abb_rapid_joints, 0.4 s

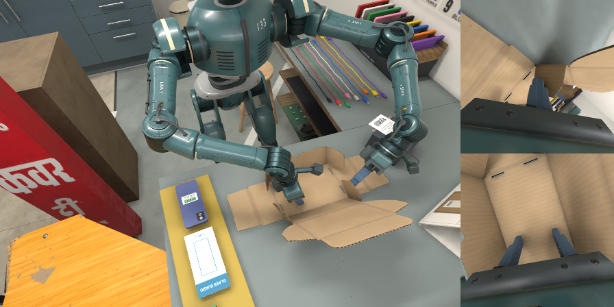R joints 84 19 -97 78 -84 61 -25, 525 5 17, 6 36 -93, 99 -16 0, 60. L joints 87 44 -103 74 -47 51 -139, 575 162 48, 14 -66 -73, 45 -62 64, 0. Torso joints 318. Base. Camera 801 -260 724, -57 15 -81, 34 94 -7
T_ROB_R: MoveAbsJ [84.4,19.5,-97.0,78.2,-84.5,60.6,-24.6], vmax, fine, tool0;
T_ROB_R: g_MoveTo 60.0;
T_ROB_L: MoveAbsJ [87.0,43.6,-102.9,73.7,-47.4,51.4,-139.0], vmax, fine, tool0;
T_ROB_L: g_MoveTo 0.0;
Set_torso [318.2];
Set_base [0.0,0.0,0.0];

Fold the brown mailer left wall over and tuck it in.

T_ROB_R: MoveAbsJ [83.2,19.0,-97.4,77.2,-85.3,60.1,-24.7], vmax, fine, tool0;
T_ROB_R: g_MoveTo 60.2;
T_ROB_L: MoveAbsJ [94.7,47.6,-108.8,78.3,-56.1,60.7,-142.6], vmax, fine, tool0;
T_ROB_L: g_MoveTo 26.0;
